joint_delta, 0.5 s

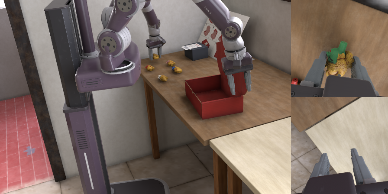R joints 21 30 19 91 4 33 -110, 486 -340 221, 13 -1 -99, 99 -7 13, 45. L joints 64 58 35 49 -11 32 56, 264 656 39, -5 14 -99, 94 35 1, 50. Torso joints 771. Base. Camera 122 -1425 754, 2 90 -43, 99 -8 -11

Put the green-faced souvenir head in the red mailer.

L500468502519504514496490 B500500500
